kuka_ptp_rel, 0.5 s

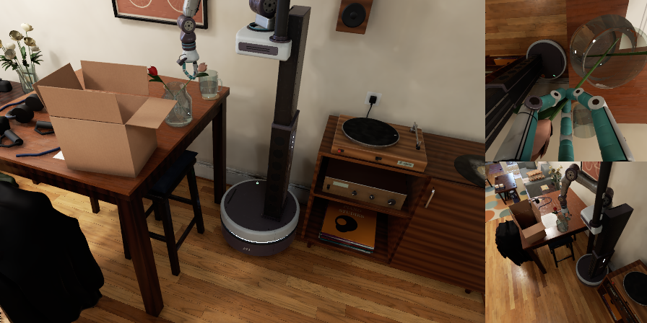R joints -46 54 108 22 79, 302 252 1149, -4 -4 -100, 84 -54 -1, 4, tips 0 -7 123, 5 3 122, -12 7 124. Torso joints 981. Camera -369 1528 1729, 25 -77 -59, -94 -33 3

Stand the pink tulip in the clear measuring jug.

PTP_REL {A1 -2.93, A2 -4.58, A3 25.42, A4 -35.58, A5 8.12}
GRIP(0.0)
